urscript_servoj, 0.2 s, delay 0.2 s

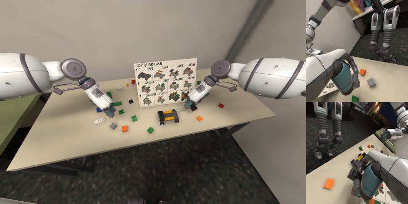R joints 115 54 -103 102 119 -64 -86, 636 -193 88, 11 0 -99, -52 86 -6, 13, tips 25 34 133, 26 80 135, 9 55 79. L joints 127 74 -113 121 121 -64 -80, 492 280 135, 1 0 -100, 39 92 0, 0, tips 23 -50 131, 29 -65 134, 9 -55 79. Torso joints 419. Base. Head 6 51. Camera 218 8 606, 63 7 -77, 11 -99 0
servoj([2.0156, 0.9435, -1.7991, 1.7839, 2.0781, -1.1092, -1.5080]) # right
rq_move(227) # right
set_thumb([0.025, 0.034, 0.133]) # right
set_index([0.026, 0.080, 0.135]) # right
set_middle([0.009, 0.055, 0.079]) # right
servoj([2.2190, 1.3001, -1.9785, 2.1090, 2.1187, -1.1218, -1.3970]) # left
rq_move(255) # left
set_thumb([0.023, -0.050, 0.131]) # left
set_index([0.029, -0.065, 0.134]) # left
set_middle([0.009, -0.055, 0.079]) # left
set_torso([0.419])
set_base([0.000, 0.000, 0.0000])
set_head([0.1093, 0.8854])

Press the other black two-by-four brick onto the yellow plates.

servoj([2.0280, 0.9358, -1.8628, 2.0090, 1.8530, -0.7612, -1.0498]) # right
rq_move(255) # right
set_thumb([0.025, 0.046, 0.128]) # right
set_index([0.028, 0.066, 0.129]) # right
servoj([2.2195, 1.2992, -1.9784, 2.1088, 2.1182, -1.1218, -1.3960]) # left
rq_move(254) # left
set_thumb([0.025, -0.055, 0.129]) # left
set_index([0.030, -0.060, 0.132]) # left
set_middle([0.009, -0.055, 0.084]) # left
set_base([0.000, 0.000, 0.0002])
